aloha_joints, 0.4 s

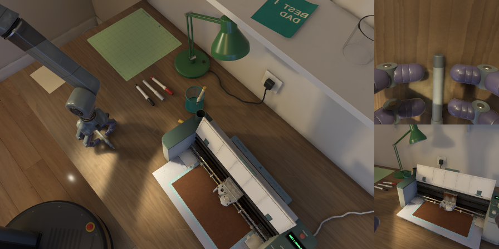R joints 10 27 5 115 -89 71 -139, 589 -93 405, 40 89 -23, 92 -40 3, 151, tips 22 -87 176, 22 87 176, -22 87 176, -22 -87 176. L joints 16 111 -67 117 -92 37 62, 297 483 0, 0 0 -100, 66 75 0, 27, tips 22 23 156, 22 -23 156, -22 -22 156, -22 23 156. Torso joints 647. Camera 656 2 1122, 0 44 -90, 100 5 3
[0.275, 1.933, -1.167, 2.042, -1.614, 0.645, 1.077, 0.18, 0.022, 0.023, 0.156, 0.022, -0.023, 0.156, -0.022, -0.022, 0.156, -0.022, 0.023, 0.156, 0.170, 0.479, 0.079, 2.004, -1.549, 1.246, -2.434, 1.00, 0.022, -0.087, 0.176, 0.022, 0.087, 0.176, -0.022, 0.087, 0.176, -0.022, -0.087, 0.176, 0.647]

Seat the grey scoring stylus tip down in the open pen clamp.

[0.269, 1.916, -1.167, 2.028, -1.625, 0.642, 1.080, 0.18, 0.022, 0.023, 0.156, 0.022, -0.023, 0.156, -0.022, -0.022, 0.156, -0.022, 0.023, 0.156, 0.171, 0.478, 0.077, 2.003, -1.550, 1.246, -2.433, 1.00, 0.022, -0.087, 0.176, 0.022, 0.087, 0.176, -0.022, 0.087, 0.176, -0.022, -0.087, 0.176, 0.647]
